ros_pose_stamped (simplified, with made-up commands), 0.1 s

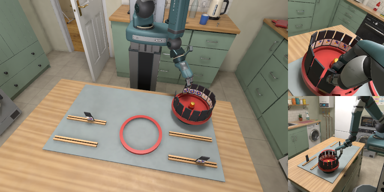R 368 309 966, -6 32 -94, 95 32 5, 0, tips 15 39 124, 21 53 126, 4 54 125. Base. Camera 1002 129 1479, -69 -7 -72, -15 99 5
pose: {position: {x: 0.3677, y: 0.3090, z: 0.9663}, orientation: {x: -0.571, y: -0.804, z: -0.115, w: 0.122}}
gripper: {position: 0.0000}
thumb: {thumb_x: 0.0151, thumb_y: 0.0395, thumb_z: 0.1244}
index: {index_x: 0.0209, index_y: 0.0534, index_z: 0.1260}
middle: {middle_x: 0.0039, middle_y: 0.0544, middle_z: 0.1248}
base: {forward: 0.0000, left: 0.0000, turn_left: 0.000}

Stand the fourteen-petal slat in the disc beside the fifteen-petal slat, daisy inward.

pose: {position: {x: 0.3677, y: 0.3097, z: 0.9607}, orientation: {x: -0.572, y: -0.802, z: -0.117, w: 0.123}}
thumb: {thumb_x: 0.0163, thumb_y: 0.0503, thumb_z: 0.1209}
index: {index_x: 0.0203, index_y: 0.0461, index_z: 0.1233}
middle: {middle_x: 0.0041, middle_y: 0.0514, middle_z: 0.1235}
base: {forward: 0.0002, left: 0.0000, turn_left: 0.000}
